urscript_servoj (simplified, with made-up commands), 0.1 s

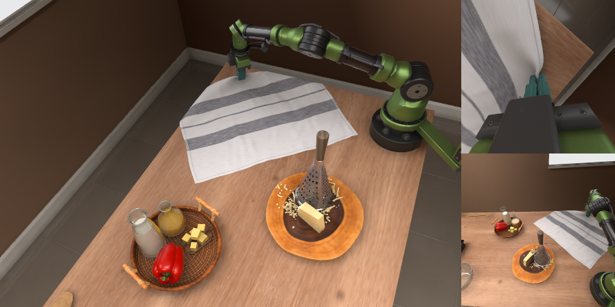R joints 28 65 -46 59 19 74 -84, 375 -459 32, -1 -16 -99, -5 -99 16, 7. Camera 712 646 957, -14 -62 -77, -94 32 -9
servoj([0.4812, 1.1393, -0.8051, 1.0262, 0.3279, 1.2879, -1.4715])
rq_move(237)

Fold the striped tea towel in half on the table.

servoj([0.3184, 1.0474, -0.8586, 1.2550, 0.3623, 1.0821, -1.3965])
rq_move(241)
